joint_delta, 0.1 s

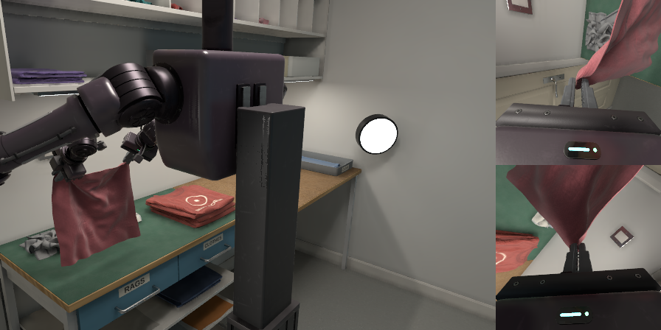R joints 47 39 -62 115 -44 -71 -28, 561 -81 1160, 78 2 -62, 40 74 53, 2. L joints 47 54 -61 120 -42 -64 23, 558 165 1159, 78 2 -63, -63 -2 -78, 10. Torso joints 942. Base. Camera -545 651 1517, 59 -76 -28, -79 -62 3

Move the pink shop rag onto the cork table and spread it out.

R552537435527585497492499 L530525449526608481441496 B500500500
